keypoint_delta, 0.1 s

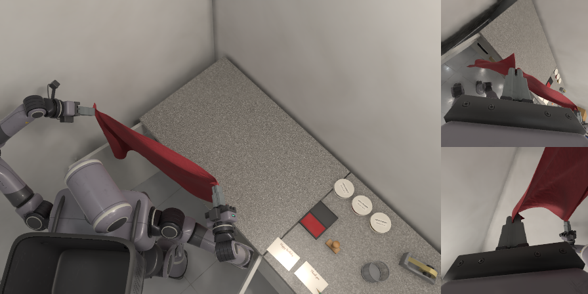R -29 1204 358, -14 10 99, -81 57 -17, 3. L -506 1197 661, 58 75 32, 82 -54 -20, 2. Camera 2509, -1 92 39, 100 1 0

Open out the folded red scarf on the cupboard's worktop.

R485516483487503498494497499 L491513500498505492490509493
